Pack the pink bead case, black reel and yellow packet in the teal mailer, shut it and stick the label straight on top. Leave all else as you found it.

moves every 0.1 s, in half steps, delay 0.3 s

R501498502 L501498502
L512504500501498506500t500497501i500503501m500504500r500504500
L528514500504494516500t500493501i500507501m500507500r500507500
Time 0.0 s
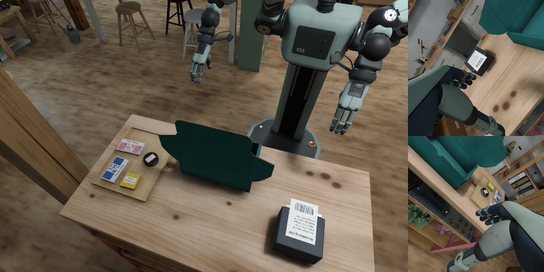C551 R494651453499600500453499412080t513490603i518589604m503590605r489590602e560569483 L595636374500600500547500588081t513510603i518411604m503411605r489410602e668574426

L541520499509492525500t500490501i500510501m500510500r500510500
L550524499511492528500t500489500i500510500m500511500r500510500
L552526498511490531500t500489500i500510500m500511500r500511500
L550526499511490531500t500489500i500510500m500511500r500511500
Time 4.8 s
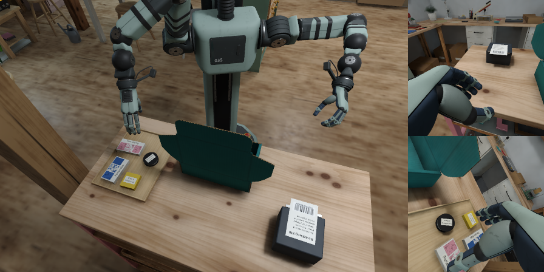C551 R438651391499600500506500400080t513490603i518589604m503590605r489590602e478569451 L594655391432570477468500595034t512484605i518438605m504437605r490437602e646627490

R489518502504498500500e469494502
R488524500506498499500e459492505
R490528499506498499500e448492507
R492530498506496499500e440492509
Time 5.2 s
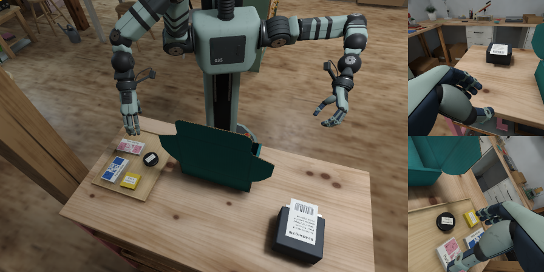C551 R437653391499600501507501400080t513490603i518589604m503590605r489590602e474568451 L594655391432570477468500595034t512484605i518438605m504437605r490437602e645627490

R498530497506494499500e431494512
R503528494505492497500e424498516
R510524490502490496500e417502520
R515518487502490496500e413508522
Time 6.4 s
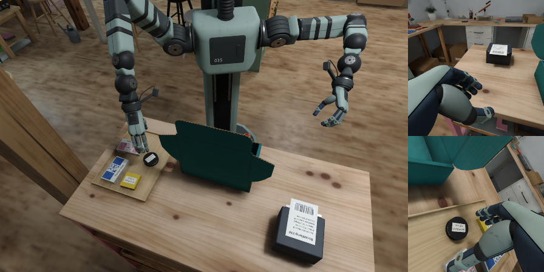C551 R442666383504600506510506401080t513490603i518589604m503590605r489590602e424576461 L594655391432570477468500595034t512484605i518438605m504437605r490437602e645627490

R474476503495518503500e446554510
R467474507495518503500e453554511
R461474513498518504500e459552509
R460474518499518503500e465550511
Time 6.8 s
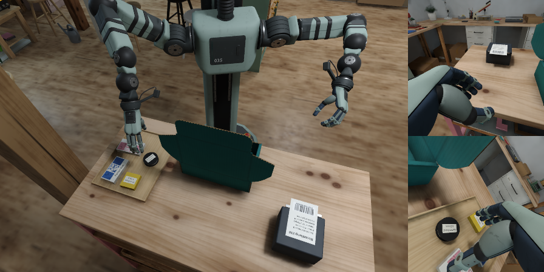C551 R438662382502600502496503400080t513490603i518589604m503590605r489590602e410588464 L594655391432570477468500595034t512484605i518438605m504437605r490437602e645627490

R458476519498518501500e471546510
R461480520498516501500e476540511
R465484520499514503500e482532508
R471488521501512502500e487526505
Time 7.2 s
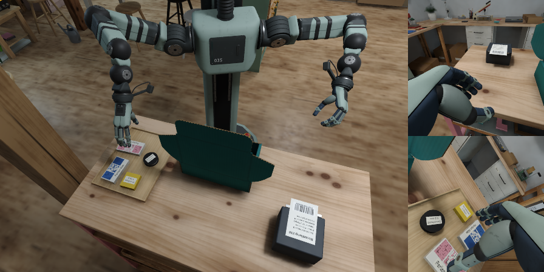C551 R430657385502600500482501402080t513490603i518589604m503590605r489590602e402600467 L594655391432570477468500595034t512484605i518438605m504437605r490437602e645627490

R478492517501508502500e491518505
R484494512500504500500e495512503
R492496507500502500500e498504501
Re501500497
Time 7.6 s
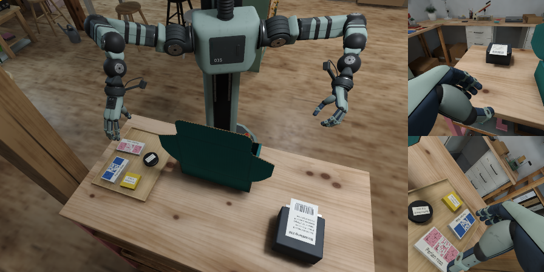C551 R423654389501600500474500404080t513490603i518589604m503590605r489590602e398607469 L594655391432570477468500595034t512484605i518438605m504437605r490437602e645627490

hold
hold
hold
hold
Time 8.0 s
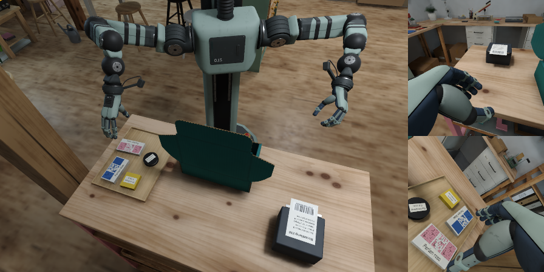C551 R422654389501600500473500404080t513490603i518589604m503590605r489590602e398608470 L594655391432570477468500595034t512484605i518438605m504437605r490437602e645627490

hold
R500498504
hold
R499498503
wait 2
R501520502t500501500i500499500m500499500r500499500
R501544502t500503501r500498500
R499568503498502501500t500510503i500494502m500496501r500498500
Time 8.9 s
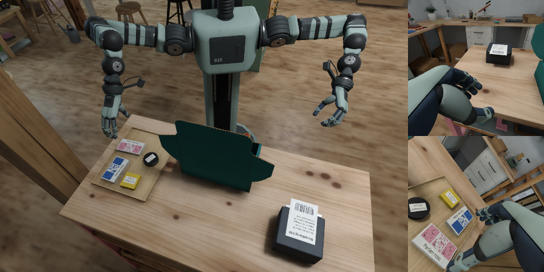C551 R422654390501600500473500404080t513490603i518589604m503590605r489590602e398608470 L594655391432570477468500595034t512484605i518438605m504437605r490437602e646627490

R499584503t500501500i500499500m500498500
R499578503
R499558503t500496499
R501530502
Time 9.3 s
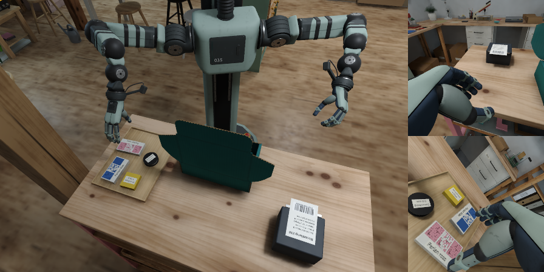C551 R422666390500600500472500404079t513495605i518586605m503587606r490588602e396614469 L594655391432570477468500595034t512484605i518438605m504437605r490437602e646627490

R502510503
hold
R499498503
R499500503t500502500i500503499m500498500r500499500
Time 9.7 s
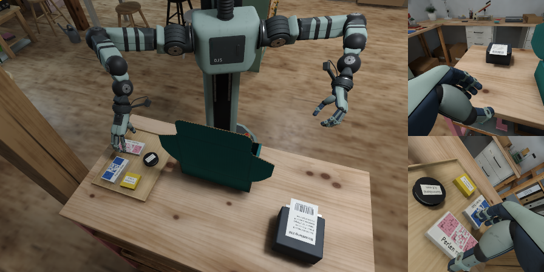C551 R422676390500600500472500404080t512492604i518583606m503587605r490588602e395618469 L594655391432570477468500595034t512484605i518438605m504437605r490437602e645627490

R499512503t500505500i500499499m500495500r500495500
R499524503t500508500i500496499m500492500r500492500
R499532503t500510500i500493499m500490500r500490500
R501534502t500510500m500489500r500489500
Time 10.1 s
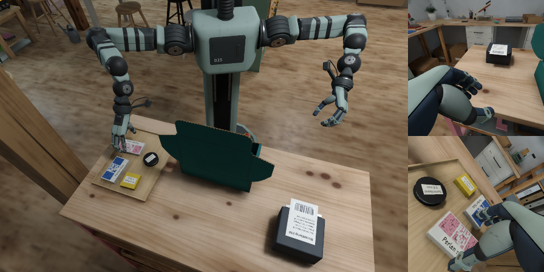C551 R422678390500600499472499404077t513494604i517583606m503585605r490586602e395618469 L594655391432570477468500595034t512484605i518438605m504437605r490437602e646627490

R502530503t500506500i500494499m500490500r500489500
R500524504t500506500m500495500r500495500
R499514503t500502500i500495500m500499500r500497500
R499504503t500505500i500498500m500499500r500499500
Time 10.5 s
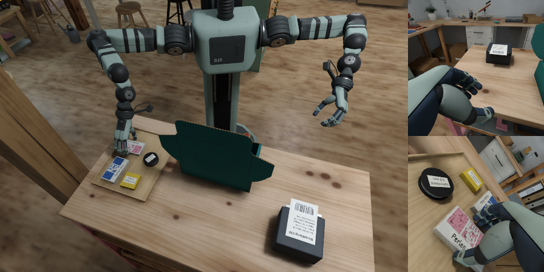C551 R422685390500600499472499404055t513505604i517575605m503572605r490573602e395620469 L594655391432570477468500595034t512484605i518438605m504437605r490437602e646627490

Rt500514499i500494500m500497499r500498500
Rt501522498i500490500m500494499r500497500
Rt501523497i500489499m500493499
Rt501524497i500488499m500492499
R501496502r500496500
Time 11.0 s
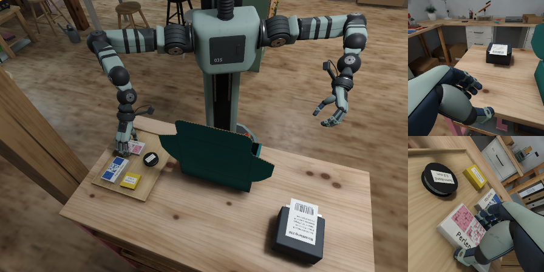C551 R422687390500600499472499404051t513507604i517571605m503571605r490571602e394621469 L594655391432570477468500595034t512484605i518438605m504437605r490437602e645627490

R501474502t501523497
R504448500500498500500t501522497
R528440500500486500500
R553442500500474500500
R566456499500468500500t500521497i500489499
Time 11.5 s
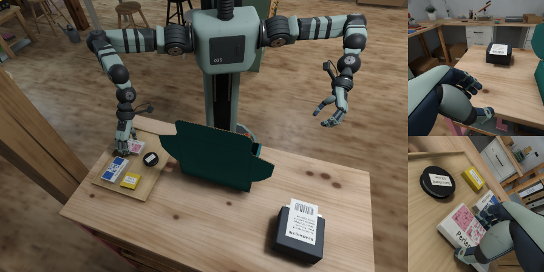C551 R423681390500600500473500404050t513507604i517571605m503571605r489570602e395619469 L594655391432570477468500595034t512484605i518438605m504437605r490437602e645627490

R572472498500464500500m500493499
R574480497500462500500i500490499
R574480497500462500500t500520497
R575478498500462500500
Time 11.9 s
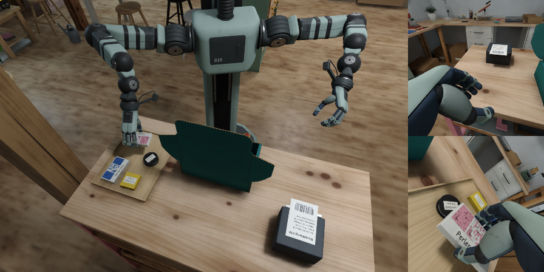C551 R436672389500600500496500400050t513507604i517571605m503571605r489570602e397611466 L594655391432570477468500595034t512484605i518438605m504437605r490437602e646627490

R575478498500462500500
R574478497499462498500e523478471
R574480497499462498500t499518498i500491500m501494500r500497500e524482470
R573482495500462500500t499517499i500492500
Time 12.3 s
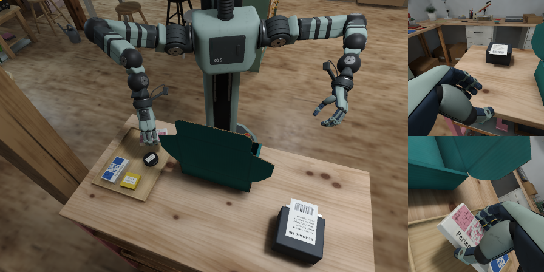C551 R453668388499600500525500403050t513507604i517571605m503571605r489570602e402603461 L594655391432570477468500595034t512484605i518438605m504437605r490437602e646627490

R572484493500462500500t499516499
R572486489501464497500m500494499r501498499
R572490484501464497500t500521497i500490499m500493499r501497499
R571494480500462500500t500524497i500489499
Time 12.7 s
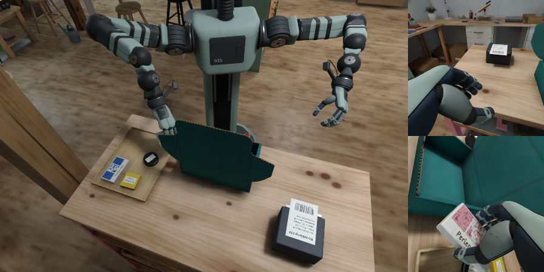C551 R470664386499600500552500415051t513507605i518571605m504571606r489570602e409598454 L594655391432570477468500595034t512484605i518438605m504437605r490437602e645627490

R571498475500462500500t500524496
R571500475499462498500
R571498475499462498500
R569498476499464498500t501522497
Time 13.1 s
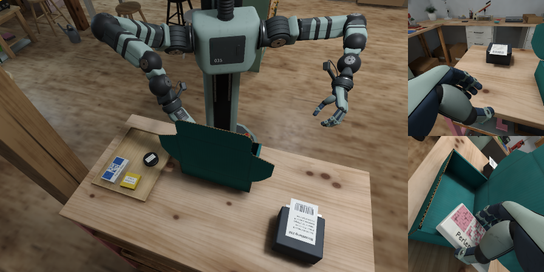C551 R486663381499600500574501433050t513507605i518570605m504571605r490571602e419594443 L594655391432570477468500595034t512484605i518438605m504437605r490437602e645627490

R568500475500464500500
R563508473500470500500t500519498i499490500r500497500
R552516475499480498500t500518498i499491499m500494499
R529512486499490498500t500517498i500492499
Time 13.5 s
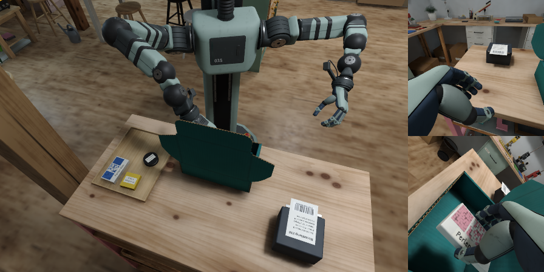C551 R502663375499600500590501457050t513507605i518571605m504571605r490571602e433594433 L594655391432570477468500595034t512484605i518438605m504437605r490437602e645627490

Rt500520497i500490499m500493499
hold
hold
R498498501t500519498
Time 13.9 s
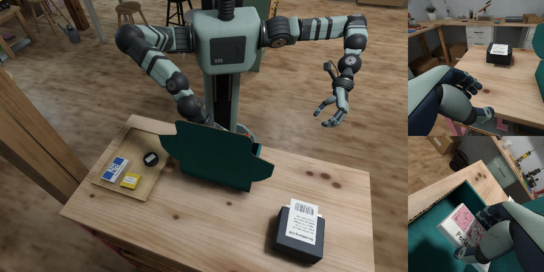C551 R510665371500600500594500466051t513507604i517571605m503571605r490571602e440596428 L594655391432570477468500595034t512484605i518438605m504437605r490437602e646627490

hold
R497510499498500501500
R495530496e499522487
R495550496498500501500
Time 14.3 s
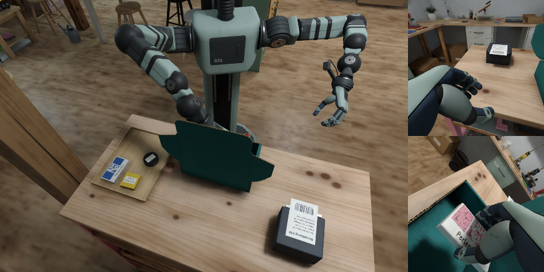C551 R510665371500600500594500466051t513507604i517571605m503571605r490571602e440596428 L594655391432570477468500595034t512484605i518438605m504437605r490437602e645627490

R495562496
R496564498
R497554499
R497542502
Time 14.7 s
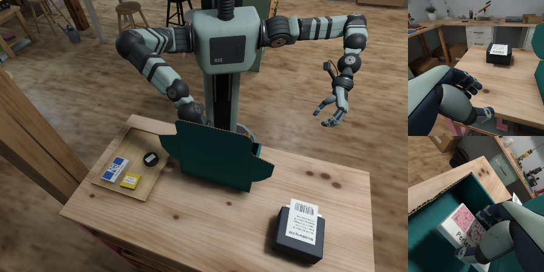C551 R509676370499600499594501466051t513507604i517571605m503571605r490571602e440601425 L594655391432570477468500595034t512484605i518438605m504437605r490437602e646627490

R498528504
R497516502
hold
R499500503
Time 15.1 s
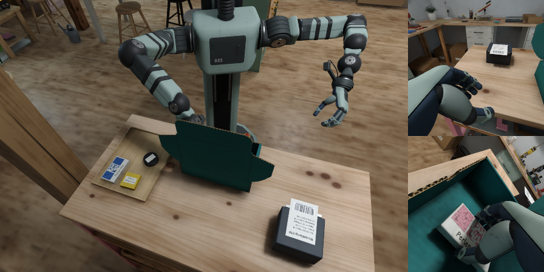C551 R509686369499600499594501466051t513507604i517571605m503571605r490571602e441606422 L594655391432570477468500595034t512484605i518438605m504437605r490437602e646627490

R499498503
hold
Rt500510500i500495500m500497500r500499500
R498498501502500499500t499500500i500499500m500499500r500499500
Rt500499500i500501500m500501500r500501500
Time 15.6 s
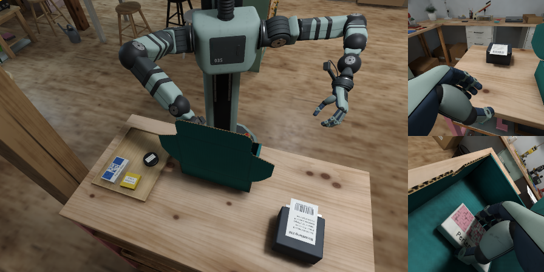C551 R509686369499600499594501466051t513507604i517571605m503571605r490571602e441607422 L594655391432570477468500595034t512484605i518438605m504437605r490437602e646627490

Ri500501500
Ri500502500m500502500r500502500
Rt500499500r500502500
R498484504t500496500i500505500m500505500r500505500
R499460505497500499500t500493500i500507500m500508500r500508500
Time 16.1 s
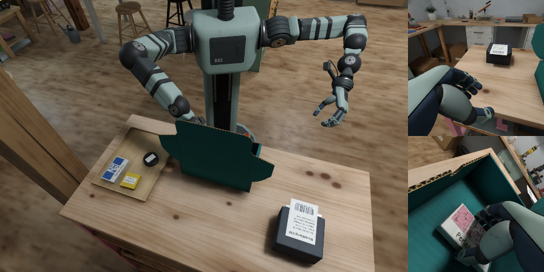C551 R509686369499600500594501466054t513505604i517572605m503572606r490572602e441607422 L594655391432570477468500595034t512484605i518438605m504437605r490437602e646627490

R499436505t500491500i500510500m500510500r500510500
R500420507t500490499i500508500m500510499r500511500
R490420510500506500500i500505500
R472432516500516500500i500503500m500504500e473470529
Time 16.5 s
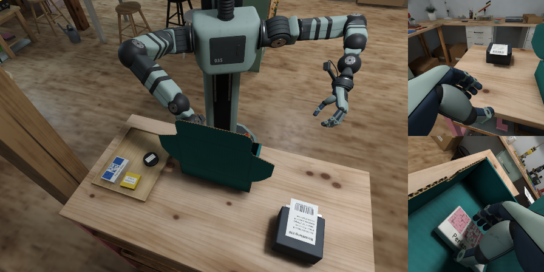C551 R509681369500600499594500466066t513500605i517578605m503578606r490578602e440603424 L594655391432570477468500595034t512484605i518438605m504437605r490437602e646627490

R455452519500526500500t500499500e459480533
R440478520500532500500e451490535
R434494522500536500500e448496534
R435498523500538500500
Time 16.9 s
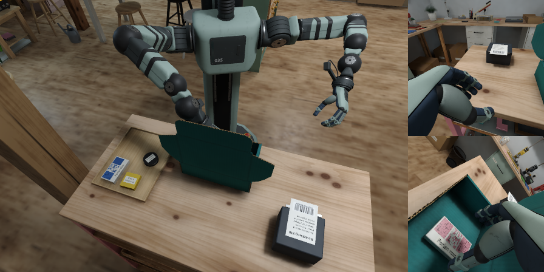C551 R505665372499600498591500458080t513492604i518586605m503587605r490587602e434595431 L594655391432570477468500595034t512484605i518438605m504437605r490437602e646627490

R435498523500538500500
R435498523500536500500
R435496523500536500500
R435496523500538500500
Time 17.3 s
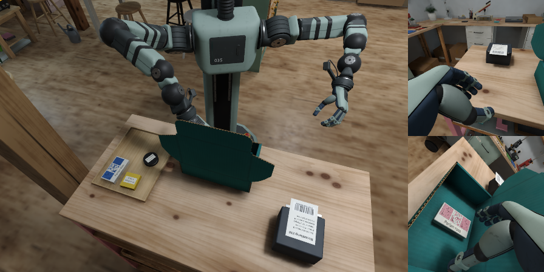C551 R491663377499600498576499435080t512492604i518587605m503587605r490587602e422595440 L594655391432570477468500595034t512484605i518438605m504437605r490437602e645627490

R435496523500538500500
R435498523500536500500
R437498522500536500500
R437498522500536500500
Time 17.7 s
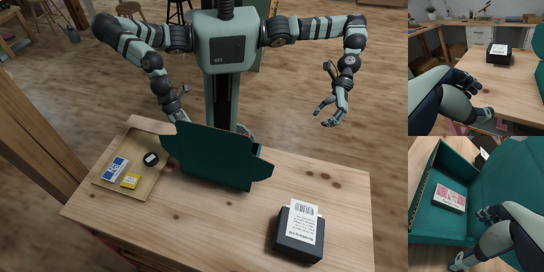C551 R477663381500600498554499416080t513492604i518587605m503587605r490587602e414595449 L594655391432570477468500595034t512484605i518438605m504437605r490437602e646627490

R437496522500536500500e476514530
R438498520500538500500e480514525
R441500510500538500500e488506516
R448502502501536502500e497500506
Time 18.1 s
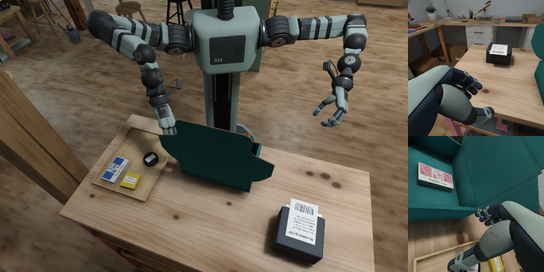C551 R463662386500600498528498404080t513492604i518587605m503587605r490587602e407598457 L594655391432570477468500595034t512484605i518438605m504437605r490437602e645627490

R455506489501536502500
R462510474500538500500
R468518461500538500500
R476530449500536500500
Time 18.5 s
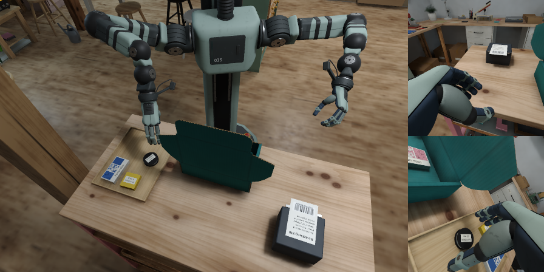C551 R451663388500600499500499400080t513492604i518587605m503587605r490587602e406599459 L594655391432570477468500595034t512484605i518438605m504437605r490437602e645627490

R483542454498530501500
R489554469498520501500
R494546485500510500500
R496522498
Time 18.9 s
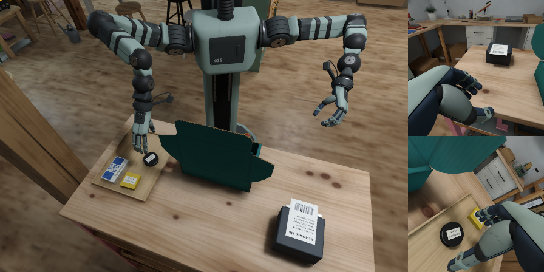C551 R444668378499600499472499404080t513492604i518587605m503587605r490587602e413596449 L594655391432570477468500595034t512484605i518438605m504437605r490437602e645627490

hold
hold
hold
R501512502t500505501i500497501m500497500r500497500
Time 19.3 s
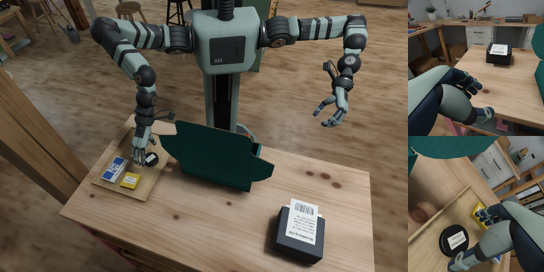C551 R443676375499600499465499406080t513492604i518587605m503587605r490587602e415598446 L594655391432570477468500595034t512484605i518438605m504437605r490437602e645627490

R499526503t500509501i500494501m500493500r500493500
R499532503t500511500i500491500m500491500r500490500
R500532504t500510500i500491500m500490500r500489500
R500528504502500499500t500509500i500492499m500489500r500489500
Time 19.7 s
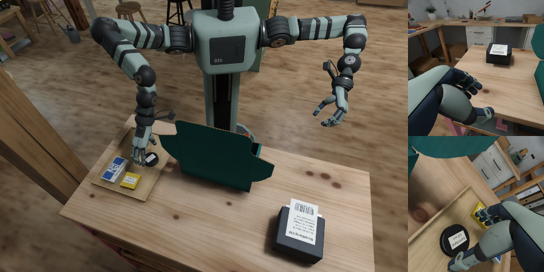C551 R443678375499600499466499406078t513494605i518585606m503586605r490586602e415599445 L594655391432570477468500595034t512484605i518438605m504437605r490437602e645627490

R500524504t500504500i500492500m500495500r500495500
R499512503t500504500i500497500m500495500r500495500
R499504503t500500499i500501500m500499500r500496500
Rt500509500i500497500m500498500
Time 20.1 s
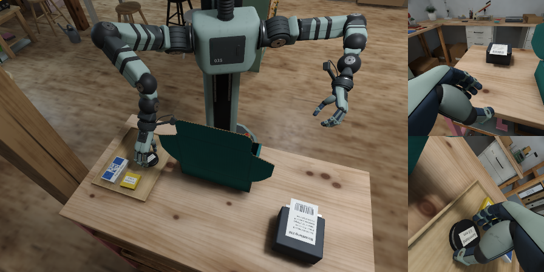C551 R444685375499600500466500406053t513507605i517573606m503573605r490572602e415601442 L594655391432570477468500595034t512484605i518438605m504437605r490437602e645627490

Rt501517498i500492499m500496499
Rt501522497i500488499m500494499
Rm500493499
R498496501t501521497i500487499m500490499r500497500
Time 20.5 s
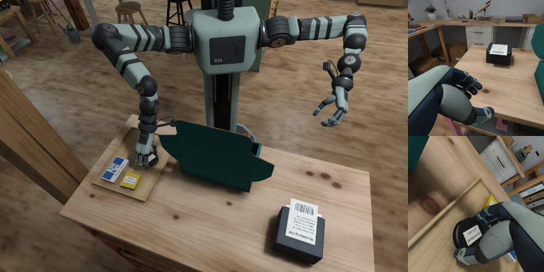C551 R444686375499600500466500406051t513508605i518572606m503572605r490568602e415602442 L594655391432570477468500595034t512484605i518438605m504437605r490437602e645627490

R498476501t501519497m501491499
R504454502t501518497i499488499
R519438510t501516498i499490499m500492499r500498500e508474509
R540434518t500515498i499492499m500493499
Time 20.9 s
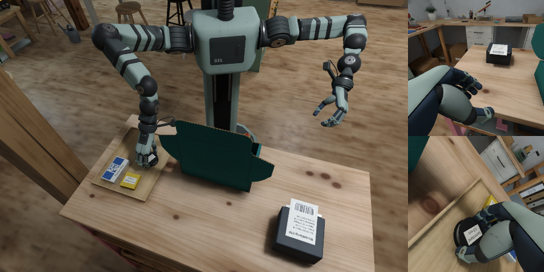C551 R443685375499600500466500406049t513510605i518571605m503572605r490567602e415601443 L594655391432570477468500595034t512484605i518438605m504437605r490437602e645627490

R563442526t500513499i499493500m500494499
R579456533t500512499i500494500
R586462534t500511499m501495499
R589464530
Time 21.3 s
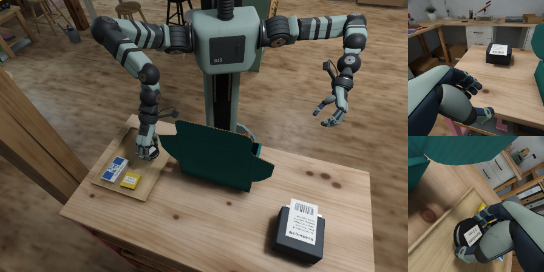C551 R450672378500600500466499406049t513509605i518570605m503571605r490566602e420593444 L594655391432570477468500595034t512484605i518438605m504437605r490437602e646627490

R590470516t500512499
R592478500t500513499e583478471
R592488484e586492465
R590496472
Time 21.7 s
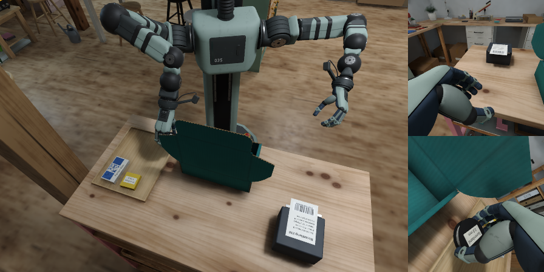C551 R469664384500600499466499406049t513509605i518570605m504571605r490566602e435583441 L594655391432570477468500595034t512484605i518438605m504437605r490437602e645627490

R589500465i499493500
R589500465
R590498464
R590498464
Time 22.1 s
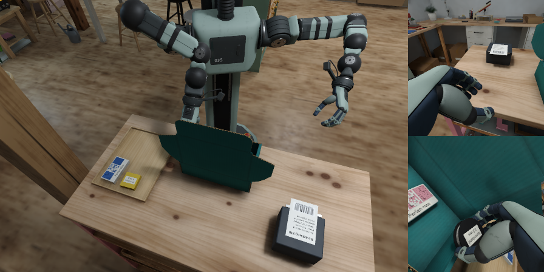C551 R490662379500600500465500406049t513509605i518570605m504571605r490566602e455582433 L594655391432570477468500595034t512484605i518438605m504437605r490437602e645627490

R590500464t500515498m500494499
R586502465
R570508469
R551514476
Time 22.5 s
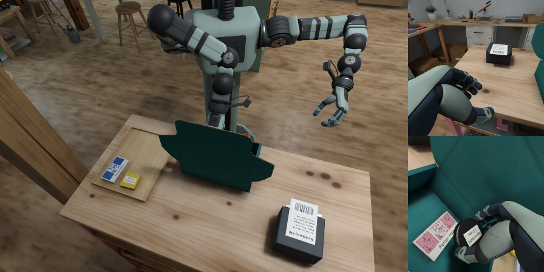C551 R511662370500600500465500406049t513509605i518570606m504571605r490566602e475586430 L594655391432570477468500595034t512484605i518438605m504437605r490437602e645627490

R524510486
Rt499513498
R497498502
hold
